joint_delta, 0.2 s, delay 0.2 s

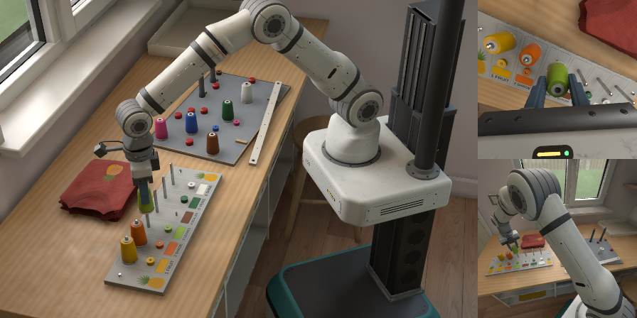R joints -6 37 87 -1 56 13, 657 63 126, 0 -1 -100, -11 -99 1, 34. Torso joints 457. Base. Camera 820 1350 1176, -24 -76 -60, -95 32 -2

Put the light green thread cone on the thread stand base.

R500540522499438501494 B500500500
